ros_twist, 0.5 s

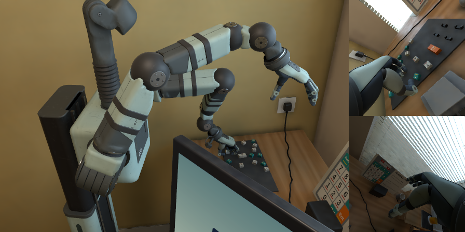R 562 16 564, 0 0 -100, 100 0 0, 81, tips 13 -10 103, 18 89 104, 3 90 105, -11 90 102. L 394 366 46, 1 -1 -100, -98 -22 -1, 14, tips 14 -20 90, 14 -58 91, 6 -36 62, -8 -34 55. Base. Camera 402 -822 1065, -16 81 -56, 99 16 -6

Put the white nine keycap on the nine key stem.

right_twist: {linear: {x: 0.001, y: 0.000, z: 0.000}, angular: {x: 0.00, y: 0.00, z: 0.00}}
right_gripper: {position: 0.081}
right_thumb: {thumb_x: 0.000, thumb_y: 0.000, thumb_z: 0.000}
right_index: {index_x: 0.000, index_y: 0.000, index_z: 0.000}
right_middle: {middle_x: 0.000, middle_y: 0.000, middle_z: 0.000}
right_ring: {ring_x: 0.000, ring_y: 0.000, ring_z: 0.000}
left_twist: {linear: {x: 0.187, y: 0.152, z: -0.020}, angular: {x: 0.00, y: 0.00, z: 0.00}}
left_gripper: {position: 0.005}
left_thumb: {thumb_x: 0.002, thumb_y: -0.023, thumb_z: -0.004}
left_index: {index_x: 0.003, index_y: 0.019, index_z: -0.005}
left_middle: {middle_x: 0.000, middle_y: 0.000, middle_z: -0.003}
left_ring: {ring_x: 0.000, ring_y: 0.000, ring_z: -0.003}
cmd_vel: {linear: {x: 0.000, y: 0.000}, angular: {z: 0.000}}
